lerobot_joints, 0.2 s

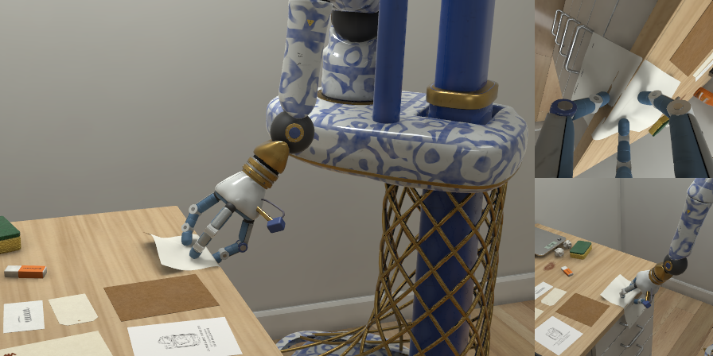R joints -98 55 -3 111 -113 30 161, 132 523 765, 45 45 -77, 54 54 64, 46, tips 0 -31 146, 27 16 147, -26 15 147. Torso joints 539. Camera -562 1726 1362, 41 -86 -32, -90 -44 2
{"j1.pos": -98.1, "j2.pos": 54.9, "j3.pos": -2.8, "j4.pos": 110.9, "j5.pos": -112.7, "j6.pos": 30.3, "j7.pos": 161.0, "grip.pos": 32, "thumb_x.pos": 0.0, "thumb_y.pos": -31.4, "thumb_z.pos": 146.2, "index_x.pos": 27.0, "index_y.pos": 15.7, "index_z.pos": 147.4, "middle_x.pos": -26.4, "middle_y.pos": 15.3, "middle_z.pos": 146.7, "t1.pos": 538.6}

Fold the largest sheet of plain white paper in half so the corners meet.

{"j1.pos": -98.4, "j2.pos": 55.9, "j3.pos": -2.4, "j4.pos": 111.1, "j5.pos": -114.9, "j6.pos": 32.9, "j7.pos": 163.8, "grip.pos": 32, "thumb_x.pos": 0.0, "thumb_y.pos": -29.8, "thumb_z.pos": 145.8, "index_x.pos": 28.2, "index_y.pos": 14.6, "index_z.pos": 147.0, "middle_x.pos": -26.4, "middle_y.pos": 14.3, "middle_z.pos": 146.5, "t1.pos": 538.5}
